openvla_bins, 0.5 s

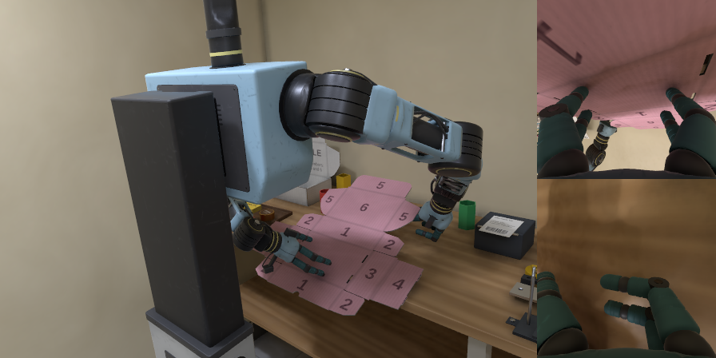R 458 163 1238, -2 67 74, 76 50 -42, 56, tips 19 -92 115, 19 -20 107, -19 -20 107, -19 -94 113. L 127 213 1190, 81 33 48, -34 -40 85, 101, tips 18 59 130, 19 -58 131, -19 -58 131, -19 58 131. Base. Camera 1410, -10 -95 -31

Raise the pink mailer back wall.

128 128 128 128 127 129 124 128 128 128 128 127 123 128 127 123 128 128 128 131 126 133 73 129 143 196 128 127 129 128 128 128 128 128 128 128 128 128 128 128 128
